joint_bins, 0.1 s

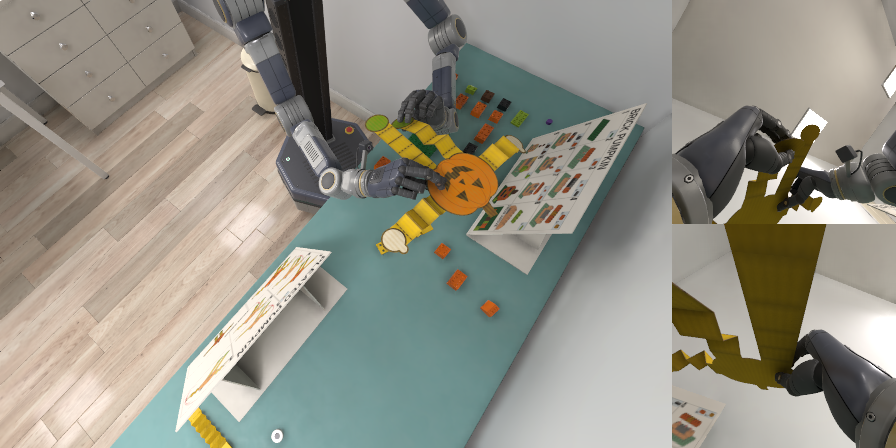R joints -5 43 8 57 122 -46 -106, 714 -52 334, 72 69 -6, 10 -1 100, 0, tips 15 40 124, 24 49 125, 9 51 124, -9 40 60, -20 38 54. L joints 32 47 -79 66 15 71 19, 535 -9 304, 47 -85 26, 43 -4 -90, 4, tips 15 -37 124, 24 -56 125, 6 -56 125, -10 -41 66, -22 -39 59. Torso joints 556. Base. Camera 910 -362 920, -35 14 -93, 47 88 -4

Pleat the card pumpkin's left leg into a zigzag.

128 128 128 128 128 128 128 0 128 128 128 128 128 128 128 128 128 128 128 128 128 128 128 128 128 128 128 128 128 128 0 128 126 128 128 129 128 128 129 128 128 128 128 128 128 128 128 128 128 128
